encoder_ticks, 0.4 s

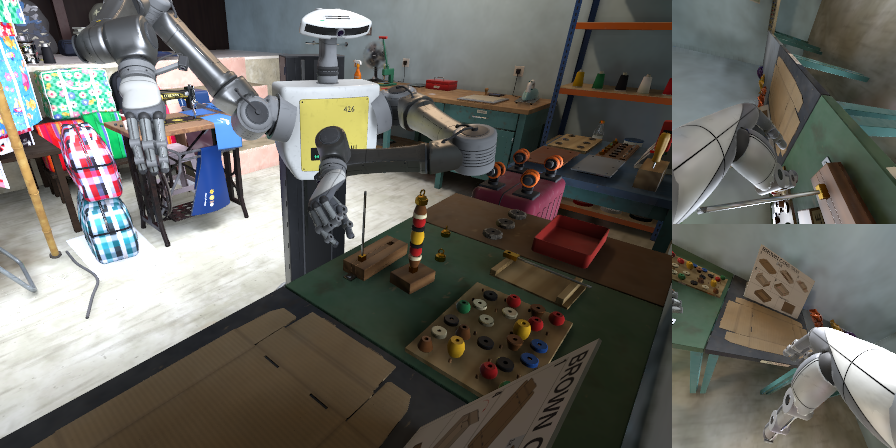R joints 29 147 -46 117 -33 34 163, 423 -473 1079, 0 0 -100, 100 0 0, 104, tips 9 -10 133, 25 112 135, 7 113 135, -11 113 131. L joints 84 19 -85 124 24 -96 51, 527 -133 897, 58 29 -76, -53 85 -8, 23, tips 14 -24 134, 16 -78 135, 7 -47 80, -11 -43 71. Torso joints 583. Base. Camera 1236 -409 1305, -84 31 -44, 34 94 1
2383,3721,1527,3381,1676,2434,3898,104,9,-10,133,25,112,135,7,113,135,-11,113,131,3005,2268,1082,3459,2322,958,2633,23,14,-24,134,16,-78,135,7,-47,80,-11,-43,71,583,0,0,2048

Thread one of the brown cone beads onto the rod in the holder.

2383,3721,1526,3382,1675,2433,3898,104,9,-10,133,25,112,135,7,113,135,-11,113,131,3029,2236,1207,3249,2457,1096,2590,22,14,-23,134,16,-78,135,7,-47,80,-11,-43,71,584,0,0,2048
